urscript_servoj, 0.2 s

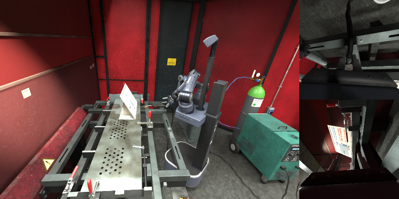R joints 13 79 -15 90 -83 -86 -88, 507 -75 82, 39 92 1, 4 0 -100, 51. L joints -77 81 -39 110 -4 10 91, 400 -17 58, 45 23 -86, -48 88 -1, 19. Torso joints 575. Base. Camera -463 1313 836, 60 -69 -41, -74 -68 5
servoj([0.2275, 1.3806, -0.2670, 1.5784, -1.4458, -1.4971, -1.5316]) # right
rq_move(138) # right
servoj([-1.3506, 1.4184, -0.6808, 1.9211, -0.0634, 0.1799, 1.5874]) # left
rq_move(211) # left
set_torso([0.575])
set_base([0.000, 0.000, 0.0000])

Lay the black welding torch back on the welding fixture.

servoj([0.2274, 1.3830, -0.2659, 1.5783, -1.4452, -1.4979, -1.5346]) # right
servoj([-1.3017, 1.4177, -0.6555, 1.8493, -0.0688, 0.3036, 1.7035]) # left
rq_move(255) # left
set_base([0.000, 0.000, -0.0004])
